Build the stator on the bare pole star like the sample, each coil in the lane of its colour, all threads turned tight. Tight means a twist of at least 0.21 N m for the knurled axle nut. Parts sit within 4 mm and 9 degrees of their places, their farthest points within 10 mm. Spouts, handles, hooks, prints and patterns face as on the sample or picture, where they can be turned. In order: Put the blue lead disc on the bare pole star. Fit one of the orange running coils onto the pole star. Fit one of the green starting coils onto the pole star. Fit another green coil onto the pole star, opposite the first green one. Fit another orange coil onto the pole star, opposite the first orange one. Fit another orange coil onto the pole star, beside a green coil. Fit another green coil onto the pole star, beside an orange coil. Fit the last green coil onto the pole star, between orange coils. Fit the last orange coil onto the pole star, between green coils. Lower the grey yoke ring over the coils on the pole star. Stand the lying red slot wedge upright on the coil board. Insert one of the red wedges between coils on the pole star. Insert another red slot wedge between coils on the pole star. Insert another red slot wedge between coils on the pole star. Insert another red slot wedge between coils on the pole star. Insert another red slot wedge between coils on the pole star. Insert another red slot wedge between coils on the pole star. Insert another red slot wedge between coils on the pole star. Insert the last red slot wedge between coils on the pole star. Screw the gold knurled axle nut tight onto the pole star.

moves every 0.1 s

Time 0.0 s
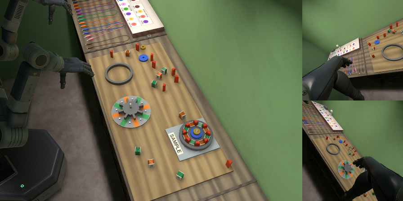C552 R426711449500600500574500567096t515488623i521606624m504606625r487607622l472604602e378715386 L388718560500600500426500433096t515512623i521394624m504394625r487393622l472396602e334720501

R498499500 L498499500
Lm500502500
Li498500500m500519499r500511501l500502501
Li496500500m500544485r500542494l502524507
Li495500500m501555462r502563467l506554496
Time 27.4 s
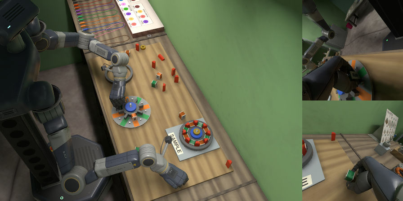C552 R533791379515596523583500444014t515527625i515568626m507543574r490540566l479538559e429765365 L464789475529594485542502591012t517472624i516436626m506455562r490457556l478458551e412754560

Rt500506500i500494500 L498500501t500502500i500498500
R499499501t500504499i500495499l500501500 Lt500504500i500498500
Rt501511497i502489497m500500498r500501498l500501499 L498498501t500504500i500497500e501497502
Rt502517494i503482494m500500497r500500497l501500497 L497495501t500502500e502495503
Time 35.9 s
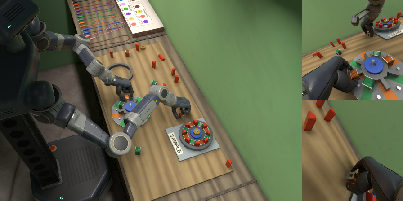C552 R541791462515596477584500553020t515522624i515571626m507544574r490540566l479539559e469745393 L471789487513595471407501463010t514469624i516434625m507455563r490457556l478458551e404761559

L504501486t504484495
R500499500500500501500 L504501486e512498492
hold
hold
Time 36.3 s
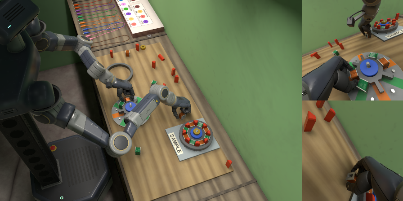C552 R541791462514596477585501553020t515522624i515571626m507544574r490540566l479539559e470745393 L472789483513595470407501463010t514470624i516435625m507455563r490457556l478458551e408761557

R499499499 L499500498t506483495
L499499500
L499499500
hold
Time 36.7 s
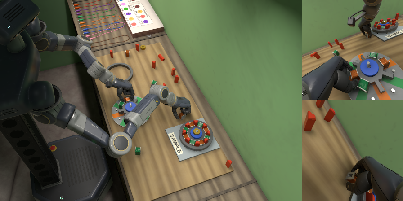C552 R541791462514596477585501553020t515522624i515571626m507544574r490540566l479539559e470745393 L472789483513595470407501463010t515470624i516435625m507455563r490457556l478458551e408761557

hold
R499500500500501499500t500505500i500494500 L499499500t503487496i501512496
Rt500506500 Lt501495499i500504499
R499500501i500493500 L499499500t500501500i500499500
Rt500505500i500493500 Lt500502500i501498500
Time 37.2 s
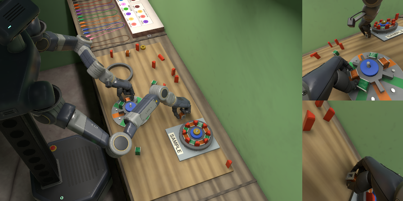C552 R541791462515596477585500553013t515527625i515566626m507544574r490540566l479539559e470746393 L472789483513595470407501463012t515471624i515433625m507455563r490457556l478458551e407761557

Rt500503499i500495499 L499498501t500502500
Rt501510497i501490496m500500498r500500498l500501499 L498495502i500499500
Rt502517495i503484494m500500497r500500497l500500497 L497488505
Rt502520494i503482494m500500497l501500497 L499480510500499500500
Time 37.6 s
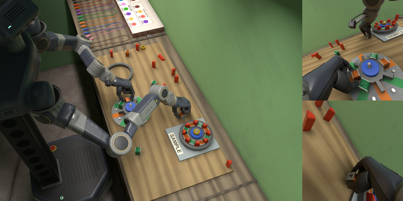C552 R541791462515596477585500553011t515527624i515564625m507544573r490540565l479539559e470746393 L472787484513595470407501463015t515473624i516432625m507455563r490457556l478458551e407760558

R499499500m500500497r500500497l501500497 L512475522501492500500t500502500m500500502r500501501l500501501e509487505
Rm500500497r500500497e502496500 L527477532501483501500t500502500i500501500m500501503r500501502e515485501
Ri503482494m500500497l500500498 L539487536501474501500i499500500m500501505r500501504l500500503e521487492
Rm500500497r500500497l500500498 L546497536502468501500m500501506l500501503e526489484
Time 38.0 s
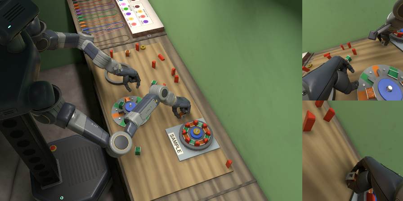C552 R541791462515596477585500553010t515528624i515564625m507544569r490540561l479539555e470745393 L483778497518595475419500442016t515475624i515432625m507456566r490459558l478459553e413755558

R499496499 L548502536502466502500i500499500m500500506e529488479
R497490499m500500497r500501497l500501498 L546503534502468502500m500500502r500502504l501502504e527486478
R488479500500496500500 L535503526501477501500m499500502e520488483
R476471500500492500500m500500497l500501498 L523502517501487500500m499500502l501501503
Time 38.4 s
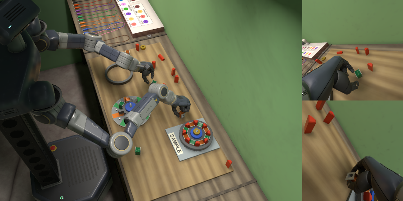C552 R539787462515596477584500555010t515528624i516564625m507544566r491541558l479540552e470743391 L503779512523596486452499412017t515475624i515431625m507456571r490460563l479461557e424749550

R463467500500487500500m500500497r499501499l500501499 L510500509501494499500r500500502
R454468500500482500500 Lm500500502l500500502
R449472499499478500500e489494473
R446476499499475500500m500501500r500501499l500501499e487493472 L499500500r500499501
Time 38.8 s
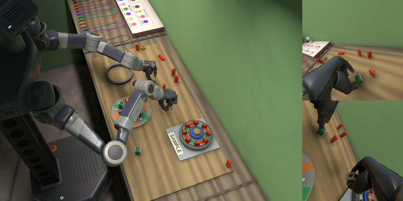C552 R521773462522596482567499575010t515528624i516564625m507544563r490542557l478541551e466741380 L505779514525596488457500410017t515475624i516431625m506457573r490460565l478461559e426748548

R444481499500473501500e485497475
R443486500500472501500e484499478
R442492500500472501500e483502480
R441497499500472501500e482503483
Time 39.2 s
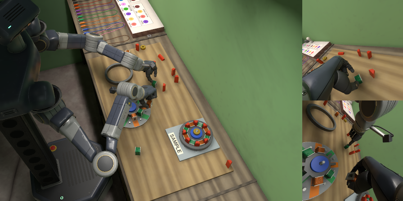C552 R499767462527596490536500593011t515528624i516564625m507545563r490542556l478542551e458741369 L506779514525596488457500410017t515475624i516431625m506457574r490460566l478461560e426748548

R441502499499472501500
R442507499499473501500
R444514500500475501500
R447520500500477501500e479513490
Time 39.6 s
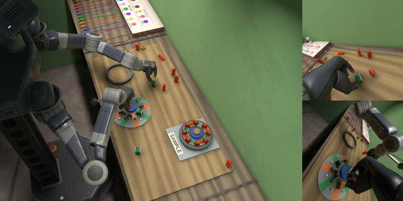C552 R471770461528596502491501600011t515528624i516564625m507545563r490542556l478542551e449745363 L505779514525596489457500410017t515475624i516431625m506457574r490460566l478461560e426748548

R453529500500479501500e477514491
R463535500500483501500e477516493
R479532500500490500500
R492524500
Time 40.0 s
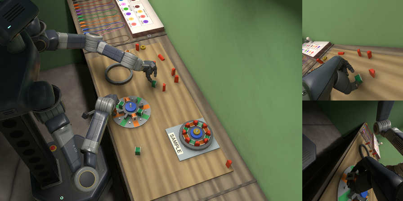C552 R456783461527596509467500594011t515528624i516564625m507545563r490542556l478542551e439751359 L505780514525596489457500410017t515475624i516431625m506457574r490460566l478461560e426748548

R498513500
R499503500
hold
hold
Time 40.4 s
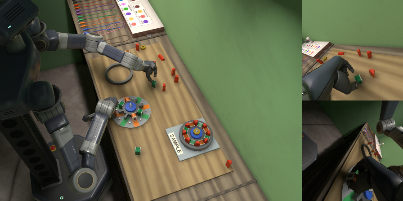C552 R455788461527596509466501594011t515528624i516564625m507545563r490542556l478542551e438752359 L506779514525596489457500410017t515475624i516431625m506457574r490460566l478461560e426748548

R501502502502499497500 L499504501t500503500i499498500
R502504503503498495500 L499511501
R503503503502499497500 L499519500
R505501503 L499524500i500499500
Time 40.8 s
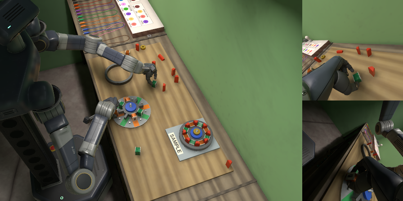C552 R457789462531594513464499593011t515528624i516564625m507545563r490542556l478542551e436753359 L506786514525596488457500410020t515478624i515429625m506457574r490460566l478461560e425751548

R507501503500500499500 L499521501
R509501503 L499514501499499500500
R511501504
R513501505 L499501500
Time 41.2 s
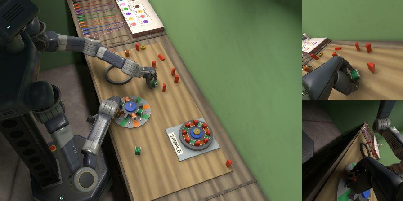C552 R461789464531594513464499593011t516528624i516564625m507545563r490542556l478542551e438753360 L505791514525596488458500409021t515478624i515428625m506457574r490460566l478461560e423754547

R513501505
R512501505
R508501503
hold
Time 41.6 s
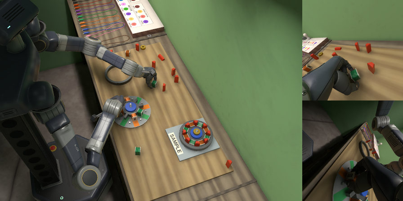C552 R464789465531594512464499593011t517528624i516563625m507545563r490542556l478542551e442753362 L505791514525596488458500409021t515478624i515428625m506457574r490460566l478461560e423754547

R501500500
R499500500
R499500500
hold
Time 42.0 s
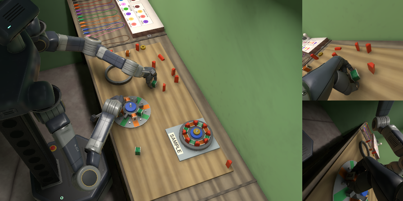C552 R464789465531594512464499593011t516528624i516564625m507545563r490542556l478542551e441753362 L505791514525596488458500409021t515478624i515428625m506457574r490460566l478461560e423754547

hold
R499500500t500509498i501491498 Lt500495500i500504500
R498499500t501500500i500499500 L499500501501501500500
Rt500498500i500501500 Li500504500
Rt500497500i500502500 Lt500496500i500504500
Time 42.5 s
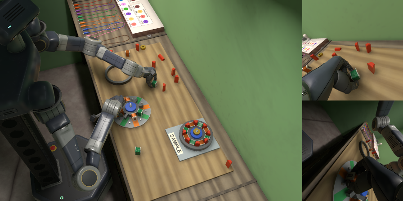C552 R464789465531594513464499593014t516526624i516566626m507545563r490542556l478542551e441753362 L506791514525596489457500410014t515473624i515432625m506457574r490460566l478461560e423754547

R498498500t500497500i500503500 Li500504500
R497496499 Lt500496500i500504500
R495489498t500499500i500502500m500499502r500499502l500499501 Lt500497499i500504499
R493482496m500499506r500499504l500498504 Lt501490497i501510497m500500498r500500498l501499498
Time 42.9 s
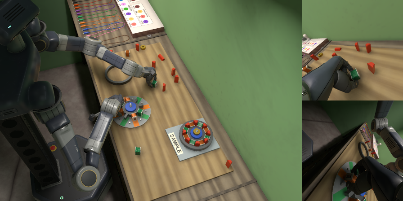C552 R463785464531594513464499593017t516524624i516568626m507544564r490542557l478541551e441753361 L505791514525596489457500410012t515472624i515434625m506457574r490460566l478461560e423754547

R497476485499502503500t499500500l501497504 Lt502484495i503516495m500500497r500500497
R505475472498505507500i499501500m499500506r500499506l501499505 Lt502483495i503517495m500500497r500500497l501500497
R516484462497508511500m499500505 L499496500t501482495m500500497r500500497l500500497
R524495457496510514500m500500502r500499504l500500503 L498491498500502499500i502517494m500500497r500500497e501495504
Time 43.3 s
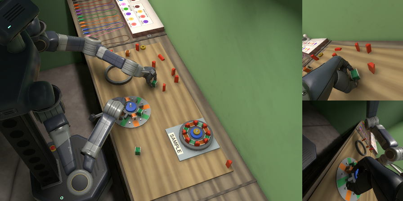C552 R467777450520598507473499596017t515524624i515570626m506544572r490540563l479540557e437747355 L505790514525596488457500410010t515470624i516435625m506456570r490460562l479460556e423754547

R528500455495511517500m500500502r500500502 L493486492500510499500t502483495m500500497r500500497l500500498e497495510
R528501454496512518500m500500502r500500502l500500502 L488483487500520500500m500500497r500500497l501499498e491497516
R528502454497513518500 L485485484500529501500e486499520
R528503455497512518500 L485489484500534500500m500500497r500499498l500499498e482500523
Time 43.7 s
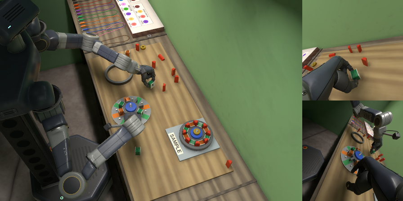C552 R479778429493600501492499600017t515524624i515570626m506543573r490540566l478539559e433742351 L500784508519596481428501430010t515471624i516435625m506456566r490460559l479459554e419752554

R528503455498511517500m500500501 L486492484499535500500e481499522
R526503457499510515500 L487493485499536500500e483496520
R520502466499507510500 L488493485500536500500m500499498r499499498l500499498e486494518
R512502479499504506500 L488493485500536500500e490492515
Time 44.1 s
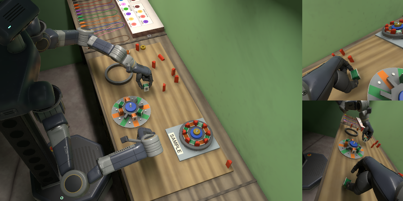C552 R488779414474597502504499600017t515524624i515570626m506543574r490540566l478539559e436738351 L495782501508596474404500471010t515471624i516435625m506456564r490459557l478459552e412751562

R505501490 L487493485499536500500e494491512
L486495484499536500500r500498499e498491508
L486501483500535500500
L487509483500532500500
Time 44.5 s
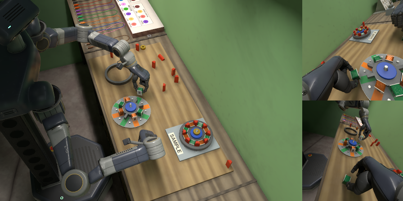C552 R489780411472596502506500600017t515524624i515570626m506543574r490540566l478539559e437738351 L488781492491596474405500531010t515471624i516435625m506455563r490457555l478458551e410747566

L491516489500520500500
L496519496500507500500
L498513499
hold
